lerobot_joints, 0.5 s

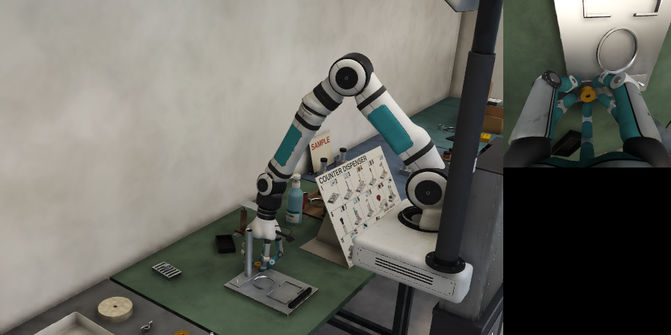R joints -14 36 119 27 24 -43, 491 159 31, 1 19 -98, 83 54 11, 40, tips 0 -28 146, 27 -9 147, 16 22 147, -16 23 147, -26 -9 147. Torso joints 716. Base. Camera -383 1390 943, 55 -75 -37, -80 -60 3
{"j1.pos": -14.5, "j2.pos": 35.7, "j3.pos": 119.5, "j4.pos": 26.6, "j5.pos": 24.0, "j6.pos": -43.3, "grip.pos": 25, "thumb_x.pos": 0.0, "thumb_y.pos": -28.4, "thumb_z.pos": 146.3, "index_x.pos": 26.7, "index_y.pos": -8.8, "index_z.pos": 146.9, "middle_x.pos": 15.9, "middle_y.pos": 22.2, "middle_z.pos": 146.9, "ring_x.pos": -16.3, "ring_y.pos": 22.5, "ring_z.pos": 147.0, "little_x.pos": -26.2, "little_y.pos": -8.9, "little_z.pos": 146.7, "t1.pos": 716.1, "forward.pos": 0.0, "left.pos": 0.0, "turn_left.pos": 0.0}

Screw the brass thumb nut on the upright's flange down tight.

{"j1.pos": -14.5, "j2.pos": 35.8, "j3.pos": 119.6, "j4.pos": 26.8, "j5.pos": 23.8, "j6.pos": -43.5, "grip.pos": 25, "thumb_x.pos": 0.0, "thumb_y.pos": -28.4, "thumb_z.pos": 146.3, "index_x.pos": 26.9, "index_y.pos": -8.7, "index_z.pos": 146.9, "middle_x.pos": 15.5, "middle_y.pos": 22.6, "middle_z.pos": 146.8, "ring_x.pos": -16.3, "ring_y.pos": 22.4, "ring_z.pos": 147.0, "little_x.pos": -26.6, "little_y.pos": -9.4, "little_z.pos": 146.9, "t1.pos": 716.1, "forward.pos": 0.0, "left.pos": -0.1, "turn_left.pos": 0.0}
